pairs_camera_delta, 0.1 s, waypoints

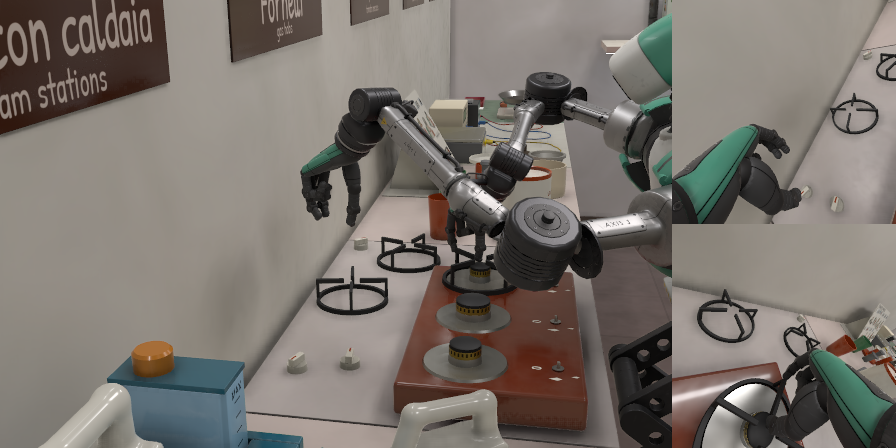R 257 52 1604, 3 96 29, -53 -22 82, 38, tips 14 10 124, 14 81 125, 6 45 63, -10 43 56, -22 42 51. L -1 -17 1345, 3 95 30, 73 19 -66, 51, tips 15 -14 125, 24 -80 126, 6 -80 126, -10 -40 66, -21 -39 60. Base. Camera 644, -3 -96 -29

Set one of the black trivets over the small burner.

R: position x=-9 y=-26 z=+11 rotation rx=-0.1 ry=-0.1 rz=-0.2 grip=+7 thumb thumb_x=+0 thumb_y=-8 thumb_z=+0 index index_x=+0 index_y=+7 index_z=+0 middle middle_x=+0 middle_y=-1 middle_z=+4 ring ring_x=+0 ring_y=-1 ring_z=+2 little little_x=+0 little_y=-1 little_z=+3 | L: position x=+0 y=+0 z=+0 grip=+1 thumb thumb_x=+0 thumb_y=+0 thumb_z=+0 index index_x=+0 index_y=+0 index_z=+0 middle middle_x=+0 middle_y=+1 middle_z=+0 ring ring_x=+0 ring_y=+0 ring_z=+0 little little_x=+0 little_y=+0 little_z=+0 | base forward=+0 left=+0 turn_left=+0.0
